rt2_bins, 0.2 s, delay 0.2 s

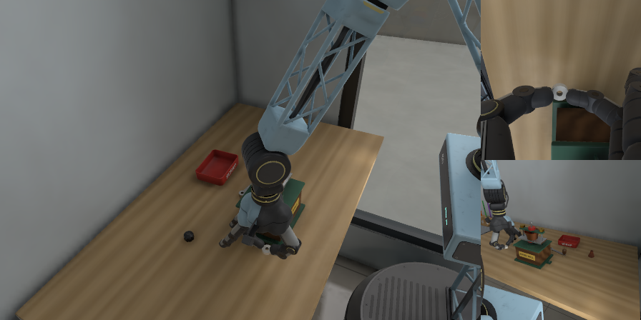R 537 277 69, 0 0 -100, 99 -13 0, 15, tips 0 -22 158, 30 102 174, 0 17 160, -30 108 170. Camera 366 763 767, 32 -70 -63, -93 -37 -6

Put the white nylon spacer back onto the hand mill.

0 132 112 161 128 128 128 254 128 128 128 128 128 128 128 128 128 128 127 129
